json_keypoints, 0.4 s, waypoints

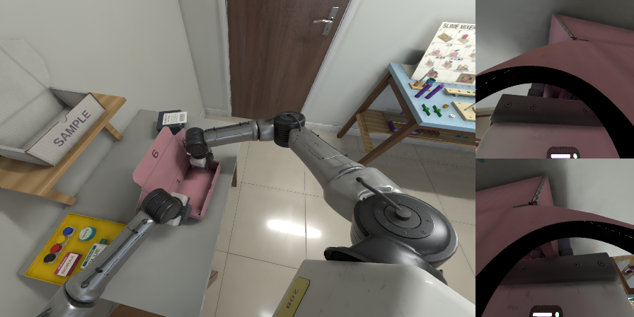R 546 -214 20, 0 0 -100, 45 -89 1, 13. L 452 -26 31, 7 -14 -99, 45 -88 16, 29. Base. Camera 206 -52 640, 34 -39 -85, -75 -66 0
{"right": {"points": [545.8, -213.7, 139.6, 538.6, -199.4, 19.5, 553.5, -229.0, 19.7]}, "left": {"points": [443.7, -8.9, 149.1, 463.2, -47.6, 34.6, 441.4, -4.4, 26.7]}, "base": [0.0, 0.0, 0.000]}

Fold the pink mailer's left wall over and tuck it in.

{"right": {"points": [542.1, -211.4, 132.6, 534.9, -197.1, 12.6, 549.4, -226.1, 12.6]}, "left": {"points": [448.2, -20.2, 145.4, 456.4, -36.5, 25.4, 440.0, -3.9, 25.4]}, "base": [0.1, 0.1, 0.000]}
